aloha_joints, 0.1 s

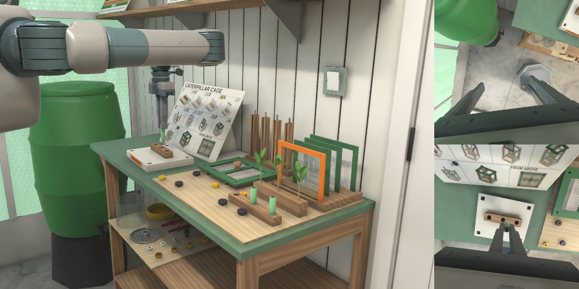R joints 90 27 -95 95 -90 85 -86, 625 -104 143, -1 0 -100, -43 -90 1, 15. L joints 109 78 -82 128 -69 109 -127, 397 420 339, 0 0 -100, 0 -100 0, 128. Torso joints 782. Base. Camera -484 -1012 456, 83 50 -26, 52 -86 0
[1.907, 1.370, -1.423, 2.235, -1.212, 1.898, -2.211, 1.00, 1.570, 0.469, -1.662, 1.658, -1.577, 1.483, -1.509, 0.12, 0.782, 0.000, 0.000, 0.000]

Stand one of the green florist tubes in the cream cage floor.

[1.908, 1.369, -1.423, 2.236, -1.210, 1.897, -2.210, 1.00, 1.562, 0.351, -1.653, 1.527, -1.580, 1.481, -1.522, 0.00, 0.782, 0.000, 0.000, 0.000]
